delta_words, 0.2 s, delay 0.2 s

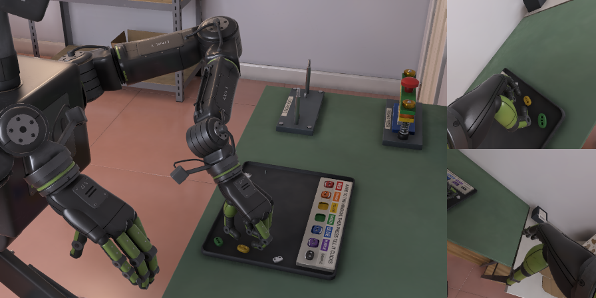R -153 578 657, 0 100 0, 94 0 -33, 96, tips 15 -12 123, 21 106 124, 4 106 125, -13 107 122, -28 104 102. L 47 776 929, 3 100 -2, -77 3 64, 15, tips 18 -26 107, 17 -68 108, 6 -44 74, -10 -40 66, -21 -39 59. Base. Camera 789, 0 52 86, 100 0 0

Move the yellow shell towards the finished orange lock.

R right 0 tipaway 0 L left 4 down 9 near 7 tipaway 0 open 1t500500500i500500500m500500500r500500500l500500500 B500500500
